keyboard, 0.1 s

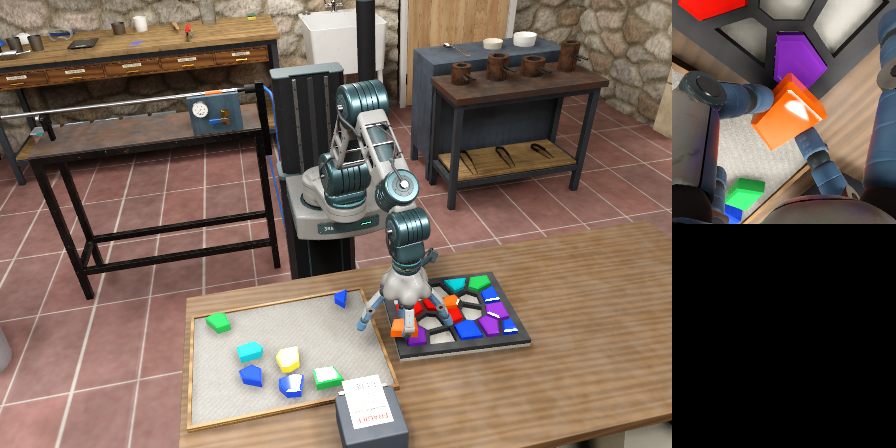R 112 843 862, 0 100 0, 3 0 -100, 33, tips 0 -25 156, 98 0 156, 0 27 157, -98 0 156. Base. Camera 1729, -3 55 83, 100 5 0

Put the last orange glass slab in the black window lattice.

> d20 f3 w3 q2 x15
